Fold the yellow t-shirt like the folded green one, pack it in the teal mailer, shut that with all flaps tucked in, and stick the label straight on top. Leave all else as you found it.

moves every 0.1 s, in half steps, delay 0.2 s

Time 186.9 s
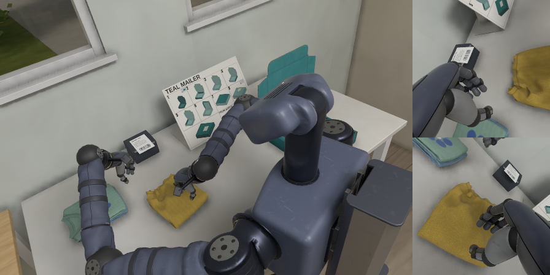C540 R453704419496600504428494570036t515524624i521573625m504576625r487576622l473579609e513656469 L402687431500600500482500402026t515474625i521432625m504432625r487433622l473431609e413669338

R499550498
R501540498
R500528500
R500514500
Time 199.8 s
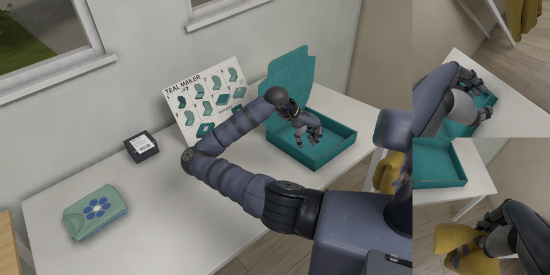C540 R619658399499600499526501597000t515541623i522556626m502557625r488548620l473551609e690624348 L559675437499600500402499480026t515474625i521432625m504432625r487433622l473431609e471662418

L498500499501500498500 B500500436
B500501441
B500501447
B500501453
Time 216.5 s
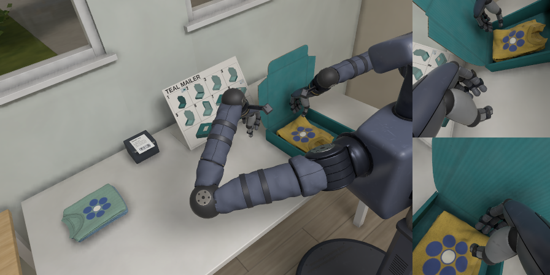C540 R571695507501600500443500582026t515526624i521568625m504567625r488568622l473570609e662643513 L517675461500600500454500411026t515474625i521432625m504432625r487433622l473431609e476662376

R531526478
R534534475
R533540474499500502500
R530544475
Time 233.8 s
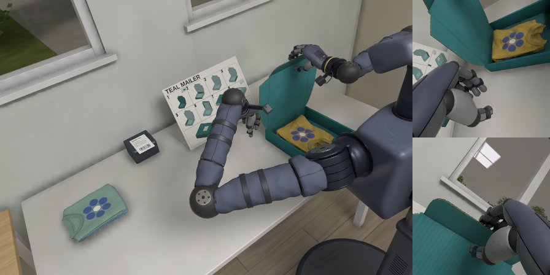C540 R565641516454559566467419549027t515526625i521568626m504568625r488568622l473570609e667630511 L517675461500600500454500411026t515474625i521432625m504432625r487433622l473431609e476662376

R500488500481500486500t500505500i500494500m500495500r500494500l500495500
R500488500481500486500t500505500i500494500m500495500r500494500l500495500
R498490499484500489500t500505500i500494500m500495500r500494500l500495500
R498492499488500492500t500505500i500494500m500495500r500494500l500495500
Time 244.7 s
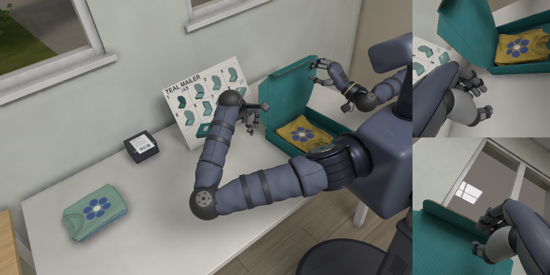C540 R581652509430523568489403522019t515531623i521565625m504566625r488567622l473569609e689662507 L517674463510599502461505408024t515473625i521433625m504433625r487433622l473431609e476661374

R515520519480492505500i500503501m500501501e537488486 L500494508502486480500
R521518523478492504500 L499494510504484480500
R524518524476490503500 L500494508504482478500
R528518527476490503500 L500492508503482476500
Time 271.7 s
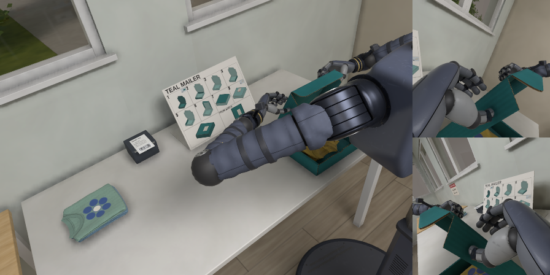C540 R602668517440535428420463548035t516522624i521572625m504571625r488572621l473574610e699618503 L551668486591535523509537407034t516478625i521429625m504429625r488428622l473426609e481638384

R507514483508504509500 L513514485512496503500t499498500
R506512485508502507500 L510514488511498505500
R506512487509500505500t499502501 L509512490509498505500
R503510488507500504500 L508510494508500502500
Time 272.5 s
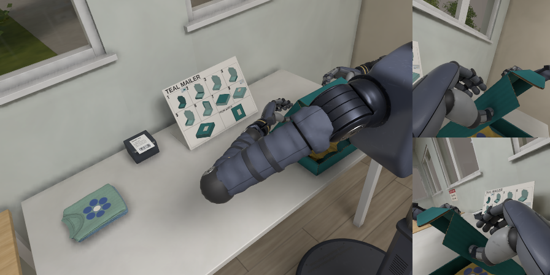C540 R605672512434537435426451546033t515523625i521572625m504571625r488572621l473574610e705622499 L555672481588537531510549413033t515477624i521429625m504429625r488428622l473426609e486647376

R500504492503500503500t499500500 L507504496504500501500
R504508487505500504500 L513508491505500504500
R505512483507500504500t499499500 L514510487507500504500
R507512481508500507500 L515512485511500505500t500500501
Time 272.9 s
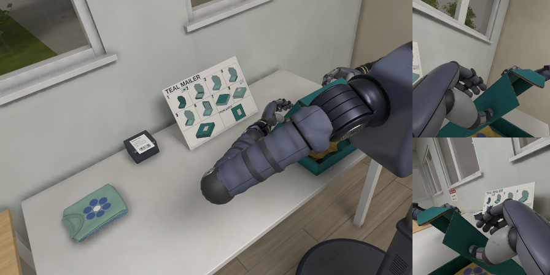C540 R605673511434538435427450546034t515523625i521572625m504571625r488572621l473574610e705622498 L556673480587537532510550414034t514478624i521429625m504429625r488428622l473426609e486647375

R507514481510500507500 L515514485511500505500
R509516482512500508500 L513514485512500508500
R509516482512500510500 L513516483514500508500t501499500
R509520482512500510500t501500499 L513518483514500508500t502499500
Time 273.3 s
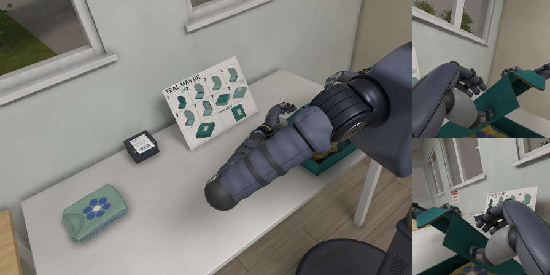C540 R607676508432539438429443542035t514522625i521572625m504571625r488572621l473574610e707624497 L558676477585539534507557418035t513478625i521429625m504429625r488428622l473426609e488650373

R510522480514500510500 L513522483514500508500
R510524480516500511500 L515524484516500509500t502499500
R510524480516500511500t501501500 L516524482516500509500t502498500
R510526480516500511500 L514526481516500509500
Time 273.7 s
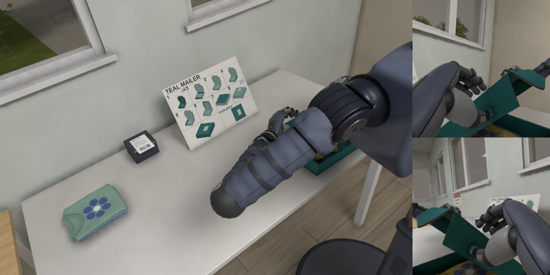C540 R609680504430540441433436536035t514522624i521572625m504571625r488572621l473574610e708627495 L560680474583541538503564424034t514478625i521429625m504429625r488428622l473426609e491654369

R510528480518500511500t501501501e497514497 L513528483518500509500
R509530482518500511500t502501501 L513528485518500509500
R507530483518498511500 L513528485518500509500
R507530483516498511500 L512530487518500509500
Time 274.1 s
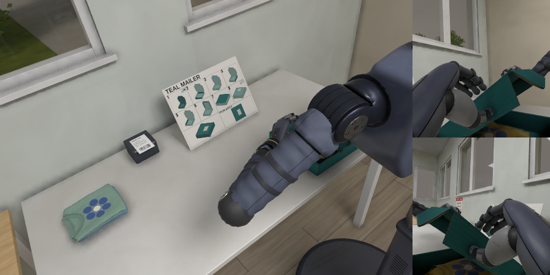C540 R612686500426542448439425526034t515522624i521572625m504571625r488572621l473574610e708631494 L563686470579542544497575433034t515478625i521429625m504429625r488428622l473426609e496658365

R506530485516500511500t501500500 L512530487518500511500t501499500
R506530485516500511500 L510528488516500511500
R506528487516500511500 L509528490514500508500
R503526488514500508500 L509526492514500508500
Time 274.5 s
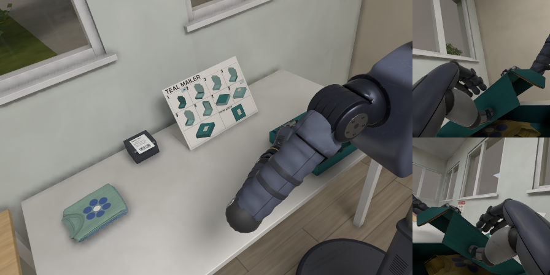C540 R613692498423542452444419518034t516523625i521572625m504571625r488572621l473574610e707635493 L565692467576542549492581442034t515477625i521429625m504429625r488428622l473426609e500662363

R503526490512500508500 L507524492514500508500
R503524490512500508500 L506524493513502506500
R502522492510500507500t500499500 L506522495511500505500
R502520494508498507500 L505518497511500505500
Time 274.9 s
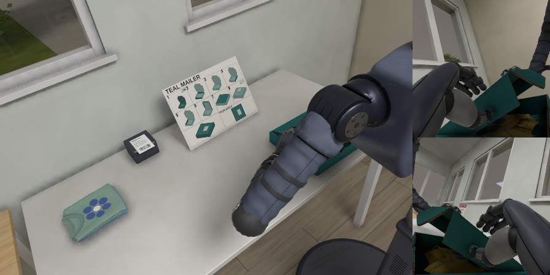C540 R615698495420542457451413507034t515523624i521572625m504571625r488572621l473574610e705639492 L566698465573542554485587452034t515478625i521429625m504429625r488428622l473426609e504666362

R500516494508498507500 L505516497509500505500
R499514496507500504500 L504514499507500504500t500499499
R499508498503500503500 L504508499
hold
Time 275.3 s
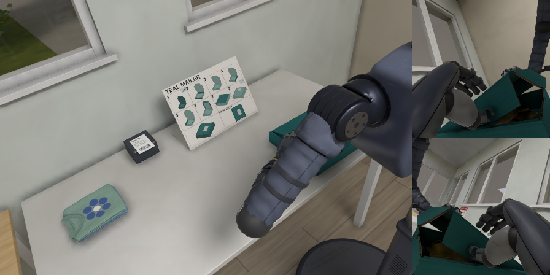C540 R615702495418541460455411501035t515522624i521572625m504571625r488572621l473574610e703643491 L566702464571541557482589459034t516478625i521429625m504429625r488428622l473426609e506668362

R498502499
Rt500501500
Lt500498500
R500500500501500498500 L499500502500502500500
R502498501503498497500 L498498499499502504500
R501498502504498495500t500501501 L496496499496502507500t500498501
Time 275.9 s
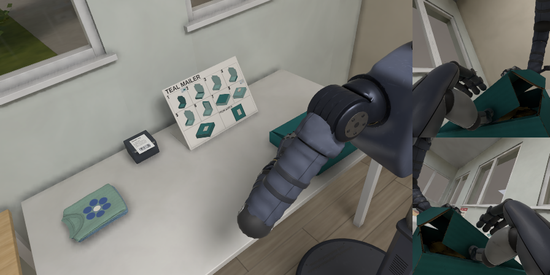C540 R615702494418541460455411500035t515522624i521572625m504571625r488572621l473574610e703644491 L567702464571541557481589459034t515478624i521429625m504429625r488428622l473426609e507669362

R503498505505498491500 L494496498493502508500
R505496504507496490500 L494496498493502508500
R503496503507496490500 L496496499495504509500
R503496503505498491500t500500499 L496496499495504509500t500500499
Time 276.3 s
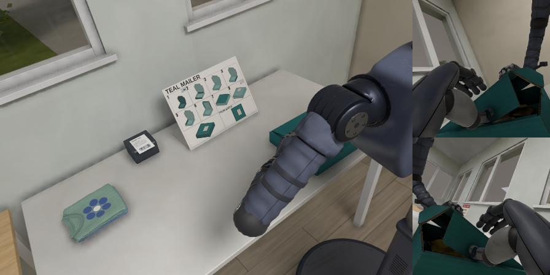C540 R616702495420546460451413497034t515523625i521572625m504571625r488572621l473574610e704641492 L566702463570546555476587457034t515478625i521429625m504429625r488428622l473426609e504666362

R501496504504498493500t500499499 L496498499495502509500t500501500
R501498502504498495500 L498498499496502505500
Lt500501500
hold
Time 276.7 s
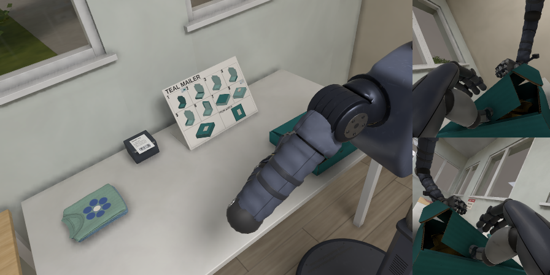C540 R617702496425553461445417492034t515523624i521572625m504571625r488572621l473574610e706638492 L565702463568553551469583454033t515477624i521429625m504429625r488428622l473426609e500663363

hold
R506496502501504498500 L495494496496500505500
R513490504501508496500 L490488493493502508500
R517486507501510496500 L485484494491504510500
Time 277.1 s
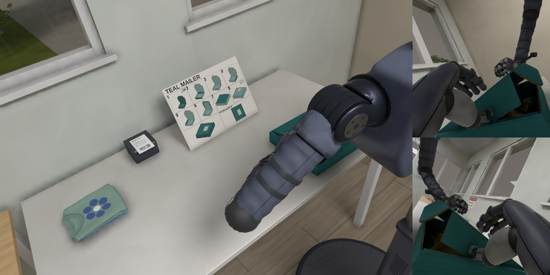C540 R617701496426554461445417491034t515522624i521572625m504571625r488572621l473574610e706637492 L565701463568554550468583454034t515477624i521429625m504429625r488428622l473426609e500662363

R517486505503512497500 L487480496490504512500
R518484503504514495500 L488480499488502513500
R517484499502516492500 L489482503488504513500
R513480491502516492500 L494482513487506515500
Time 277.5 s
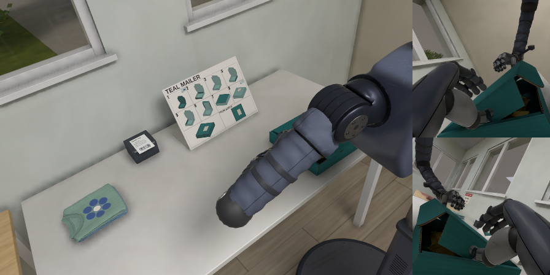C540 R620699497424557467442419494035t515522624i521572625m504571625r488572621l473574610e711633490 L562698462564562545461577450034t515477624i521429625m504429625r488428622l473426609e494655364

R511478484504518493500 L499482525485506516500
R512478481504520493500 L500482542482504518500e469464564
R514476475502520492500 L502482557482504520500e473466580
R514476473502522492500 L506484566482506520500e478462598
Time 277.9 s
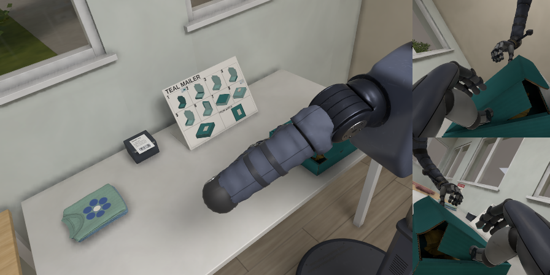C540 R623695496425562479437423500035t515522624i521572625m504571625r488572621l473574610e720627484 L560695464558573536451566443034t515478624i521429625m504429625r488428622l473426609e486646370

R514480473504522493500 L508488573482506520500e484454612
R511486470504522493500 L509492576482506520500e491446618
R507490469505522491500 L509496576484506520500e502442621
R499490466505520491500 L513500577484506520500e515440621
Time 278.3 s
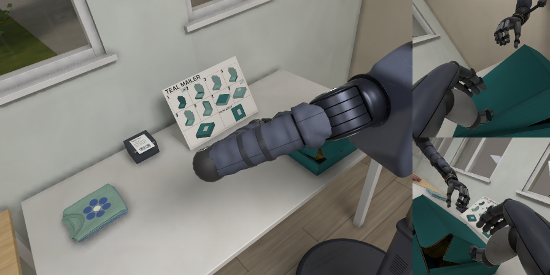C540 R626690491426567493433427509035t515522624i521572625m504571625r488572621l473574610e728620476 L561693478547585522440550438034t515478624i521429625m504429625r488428622l473426609e482638391

R492490462504520493500 L516504580482504520500e530448619
R487494459504520493500 L518508582481504522500e542458612
R483496460504520493500 L518510580484504520500
R478496462504520493500 L517510578486504519500
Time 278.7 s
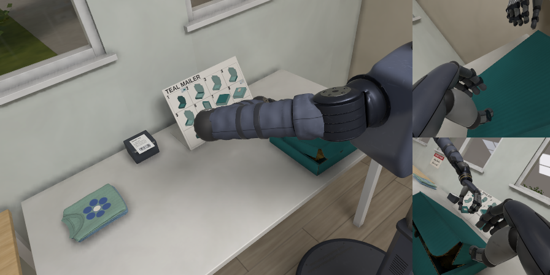C540 R626688484431572507430431518035t515522624i521572625m504571625r488572621l473574610e732616471 L564693494535593508431531435034t515478624i521429625m504429625r488428622l473426609e485627418

R473498463504518493500 L514514575486504519500
R469504464504514493500 L510522574487504515500
R464508465502512494500e477548521 L509528571490504512500
R466510467502512494500e472552523 L507534562492504512500
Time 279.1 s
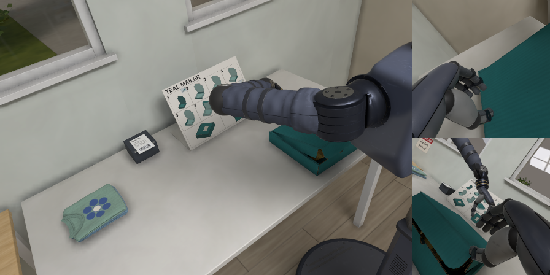C540 R622687476437575519430434527035t515522624i521572625m504571625r488572621l473574610e731619471 L567696511520598495425512435034t515478624i521429625m504429625r488428622l473426609e497622438

R469510472504510495500 L506536552493502510500
R478512481503508497500 L506538531494502507500e553530526
R486510490501506498500 L503538511496502505500e535532510
R490510497 L502540501e522526504
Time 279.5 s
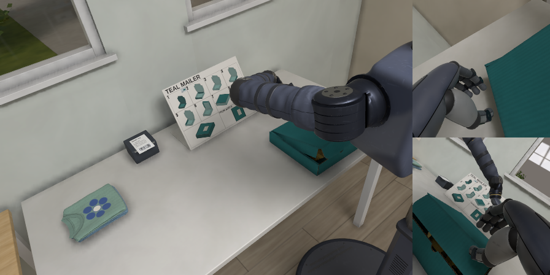C540 R615689469441577524430436532035t515522624i521572625m504571625r488572621l473574610e726630475 L568703524513598488423502437034t515478624i521429625m504429625r488428622l473426609e513627450

R491510504 L503540497e515522500
R491510508 L506536495e511522497
R494508507 L506532495
R497504503 L503518497
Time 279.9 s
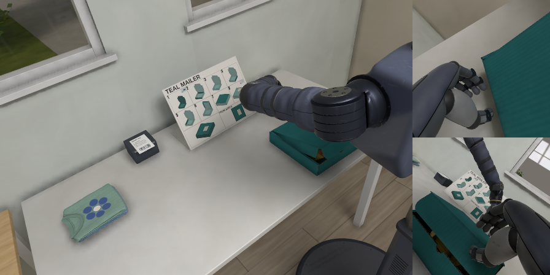C540 R612692468443578527430437534035t515522624i521572625m504571625r488572621l473574610e723635476 L569712526510598485422498438034t515478624i521429625m504429625r488428622l473426609e519634452

hold
hold
R498502501502500501500
R497504503
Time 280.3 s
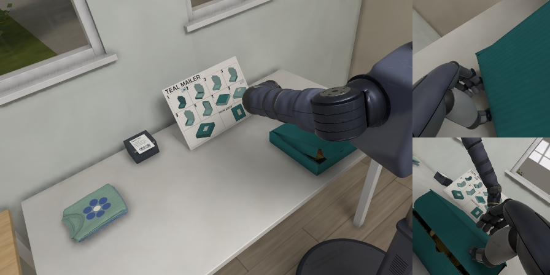C540 R611693469443578527430437534035t515522624i521572625m504571625r488572621l473574610e722636477 L569717525510598485422498437034t515478624i521429625m504429625r488428622l473426609e521636452

R496506505501500502500
R498508506501500504500
R498510506501500504500
R496510505503500505500
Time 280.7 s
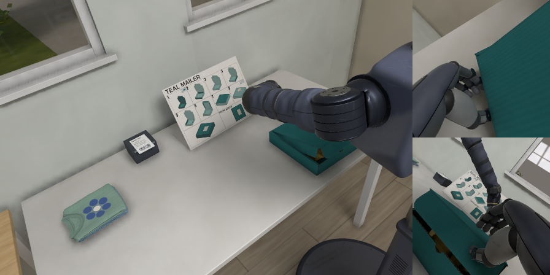C540 R611694470442577528431436533034t515522624i521572625m504571625r488572621l473574610e722637477 L569717525510598485422498437034t515478624i521429625m504429625r488428622l473426609e521636452

R496510507503500505500
R496510507503500505500 Li500499500
R496508507505500506500t499500501
R496508507503500505500
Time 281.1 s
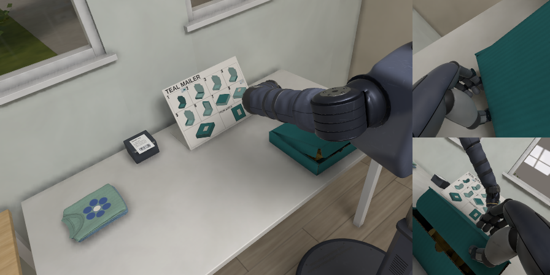C540 R610696471440574529433433532034t516522624i521572625m504571625r488572621l473574610e721638477 L569717525510598485422498437034t515478624i521429625m504429625r488428622l473426609e521636452

R496508507501500504500t498501500
R498510506503500505500
R499508502
R500508500
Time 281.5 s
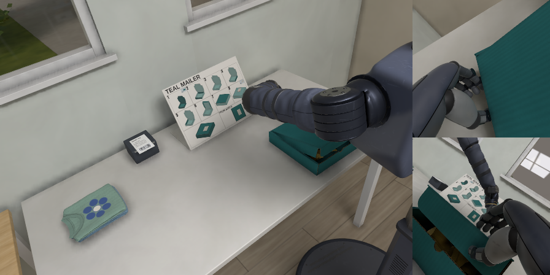C540 R609698472437571530436430531035t516522625i521572625m504571625r488572621l473574610e720640477 L569717525510598485422498437034t515477624i521429625m504429625r488428622l473426609e520636452

Rt497500500
Ri500499500 Lt501501500
hold
hold
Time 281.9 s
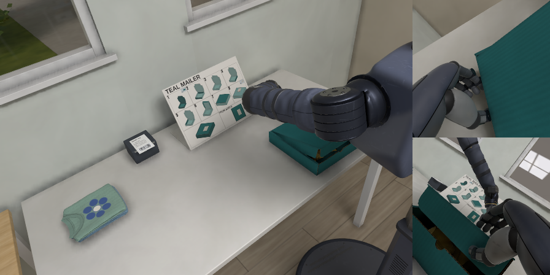C540 R609699472436570531436429530035t515522625i521572625m504571625r488572621l473574610e719641477 L569717525510598485422498437034t515478624i521429625m504429625r488428622l473426609e521636452

R499504502 Li500500501
R499508502t497501499i501499500
R500510500501500498500 Lt502500500
R500512500499500498500
R500514500i500498500 Li500499500
R500514500t498502500 Li500499499
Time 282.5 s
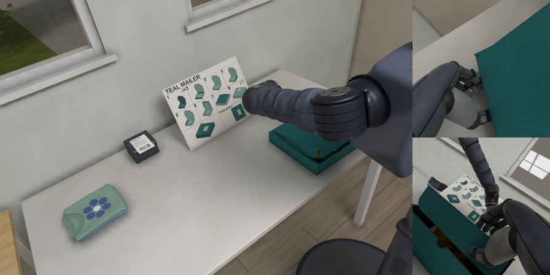C540 R610700472436571531436429530035t515522624i521572625m504571625r488572621l473574610e719642477 L569717525510598485422498437034t515478624i521429626m504429625r488428622l473426609e521636452

R498512499501500498500
R498512499t498503500
R499510502
R499508502i499499500
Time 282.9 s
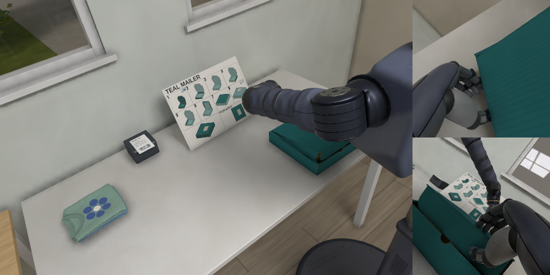C540 R610703472437572530436430531036t514521624i522571626m504571625r488572621l473574610e718643477 L569717525510598485422498437034t515478624i521429625m504429625r488428622l473426609e521636452

Rt499504500
hold
Rt499504499
Rt499504499 Lt502501501
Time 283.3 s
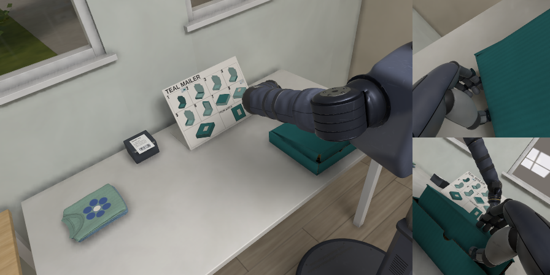C540 R610704472437572530435430531035t514521625i521571626m504571625r488572621l473574610e718644477 L569717525510598485422498437034t515478624i521429625m504429625r488428622l473426609e521636452

Rt499505499
R498500501499500496500 Li501500501
R499498502496500493500i500499499
R499496502495500488500
R499496502494500486500t500505499 Lt502500500
R499496502492500485500
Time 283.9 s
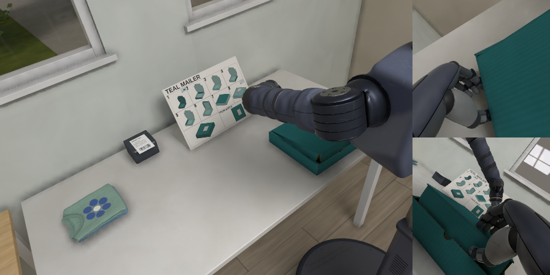C540 R610704472440575529433434533035t514522625i521572625m504572625r488572621l473574610e718643477 L569717525510598485422498437034t515478625i521429626m504429625r488428622l473426609e521636452

R500496500492500483500
R500498500493500481500
R500500500491500481500i501498500
R500502500491500481500t499501500 Lt501500499i500500499
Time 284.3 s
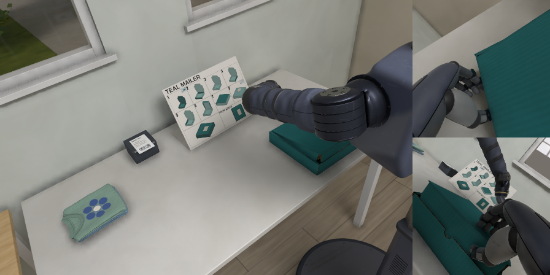C540 R610704471450583524425444536033t515524624i521572625m504572625r488572621l473574610e719640478 L569717525510598485422498437034t515478625i521429626m504429625r488428622l473426609e521636452

R501506498492500483500i500498501m500498500
R501510498492500485500t499500500
R501514498492500485500t500498500m500499500
R501518498495500488500t501497500i500499500
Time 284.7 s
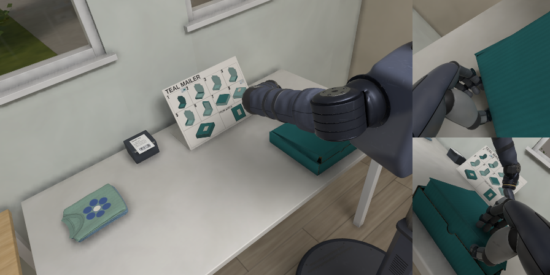C540 R611705471461590519419457539031t514525624i521571626m504571625r488572621l473574610e718639480 L569717525510598485422498437034t516478624i521429625m504429625r488428622l473426609e521636452

R501522498496500491500
R501516498 Lt500501500
R501506498499500498500
Ri500500499m499500500
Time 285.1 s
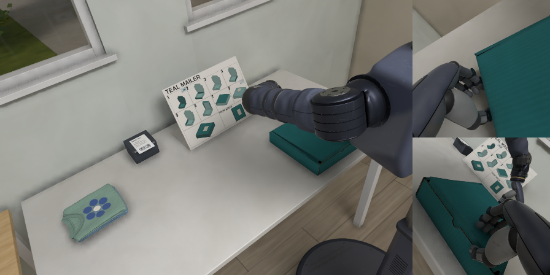C540 R611709471469594515416465541033t515523624i521571626m504571625r488572621l473574610e716640482 L569717525510598485422498437034t516478624i521429625m504429625r488428622l473426609e521636452

Lt499500501
Lt500498500m500501499
R500504500m501500500 Lt500496499i500501500
R499506502 Lt500496499i500502500m500501500
R500506500i500501500m501499500
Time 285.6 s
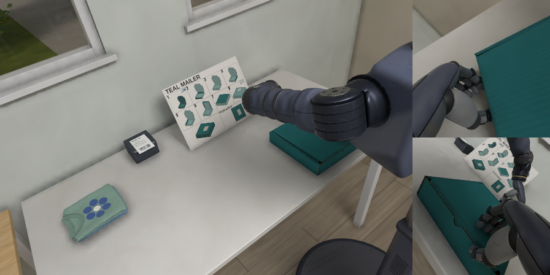C540 R611709470469594515415466541034t515522624i521570625m503572625r488572621l473574610e715640482 L569717525510598485422498437034t515478624i521429625m504429625r488428622l473426609e521636452

R500506500 Lt499503501i500499501m500499501
R500508500 Lm500499500
R500508500m500499500 Lt500503501i500499500
R500508500 Lt500501500
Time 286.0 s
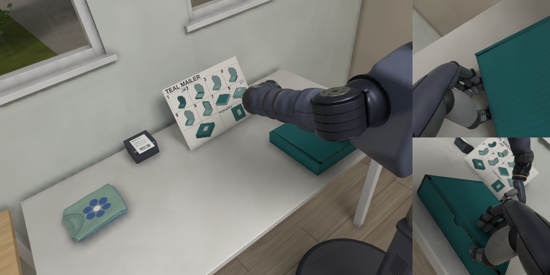C540 R611710471469594515415466541034t515522624i521571625m504572625r488572621l473574610e715641482 L569717525510598485422498437030t515475624i521430625m504430625r488428622l473426609e521636452

R500508500
R500508500
R500508500
R500508500
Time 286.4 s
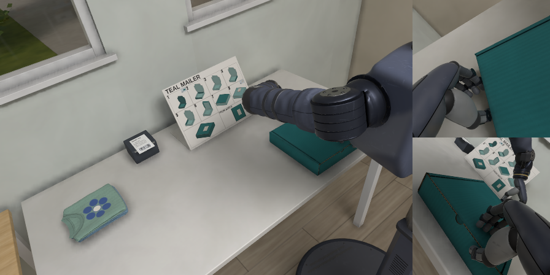C540 R611711471469594515415466541034t515522624i521571625m504572625r488572621l473574610e715641482 L569717525510598485422498437034t515478624i521429625m504429625r488428622l473426609e521636452

R500508500
R500506500
Rm499498501
hold
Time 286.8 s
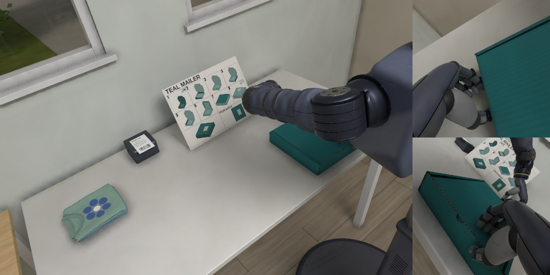C540 R611712471469594515415465541034t515522624i521571625m504572625r488572621l473574610e715642482 L569717525510598485422498437034t515478624i521429625m504429625r488428622l473426609e521636452

hold
R502494501m500499501 L497482503502498501500r500502500l500502500
R504482501 L494464505502496501500t500495500i500502500m500501500
R501472502 L490454505504496501500t501490498i500505499m500502499
R501468502500498500500m500501499 L488454505504496501500t501486497i499508499m500504499
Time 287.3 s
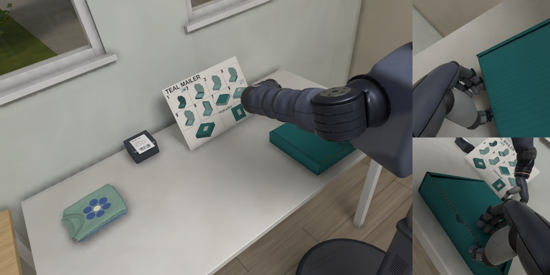C540 R611711471469594515415466541034t515522624i521571625m503571626r488572621l473574610e715641482 L569714526510599486423498436034t515478624i521429625m504429625r488429622l473427609e520635452

R503470503500496500500 L487456502504494499500t500503500i500499500m500501500
R505474504500494500500 L483460501509490498500t499507502i500497501
R508478509501490498500 L474462497513486499500m500499501
R508480515501486498500 L467462491515482500500
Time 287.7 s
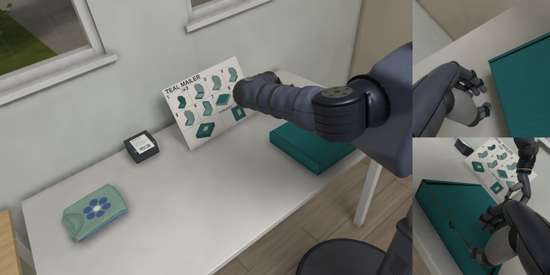C540 R612705471469594514415466540034t515522624i521571625m504571625r488572621l473574610e717637482 L567705527510599489425500434019t516468622i521435625m504432624r488430622l473428609e514628451

R509480519499484498500 L459464482516480501500
R512482522499482498500 L452466478516478501500
R512486524500484500500 L453470476515480498500
R512488524500486500500 L459476476513484498500
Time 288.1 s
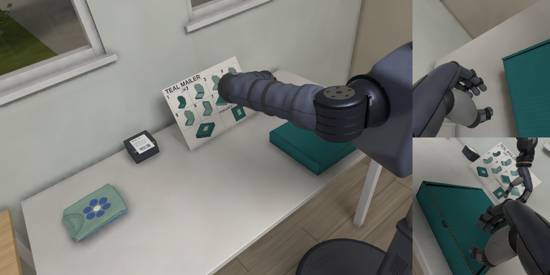C540 R614700475469595511410468530034t515522624i521571625m504571625r488572621l473574610e721630482 L558696525510599503436509424030t515475625i521431626m504431625r488430622l473428609e503618445

R510490524501486498500 L462480474511486499500
R511490528501486498500e502464509 L450478471513484499500e531372515
R511490532498484499500e496458515 L436476469514480502500e503416484
R511488534499482498500e493454519 L427482464516478503500e464472452
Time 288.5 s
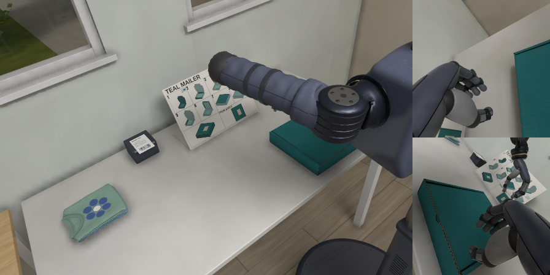C540 R616698480469595507407468519034t515522624i521571625m504571625r488572621l473574610e724622481 L549690520510598515446518418030t515475625i521431626m504431625r488430622l473428609e498600441

R508486536501480496500e488452521 L418482460518474501500e445496432
R508486538501480496500 L415484457519474499500e438510420
R507486540499482498500 L417484457521474500500e437526409
R508486544499482498500 L418486460521474500500e438542399
